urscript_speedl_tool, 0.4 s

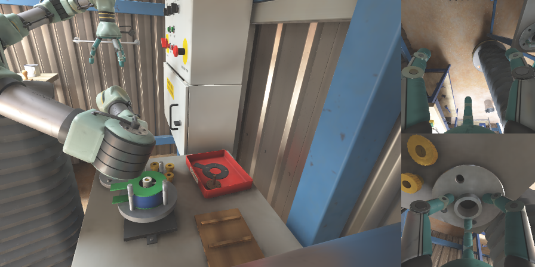R -243 434 597, 0 100 0, -96 0 -26, 61, tips 0 -39 147, 34 19 146, -34 19 147. L -372 133 954, 0 100 0, 71 0 -71, 142, tips 0 82 147, 71 -41 147, -71 -41 147. Base. Camera 462, 2 43 90, 100 -5 0

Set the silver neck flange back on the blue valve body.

speedl(in_tool([0.000, 0.000, 0.000, 0.00, 0.00, 0.00]), a=5) # right
rq_move(191) # right
set_thumb([0.000, 0.030, -0.004]) # right
set_index([-0.026, -0.016, -0.004]) # right
set_middle([0.026, -0.013, -0.006]) # right
speedl(in_tool([0.000, 0.000, 0.000, 0.00, 0.00, 0.00]), a=5) # left
rq_move(0) # left
set_thumb([0.000, 0.000, 0.000]) # left
set_index([0.000, 0.000, 0.000]) # left
set_middle([0.000, 0.000, 0.000]) # left
set_base([0.000, 0.000, 0.000])
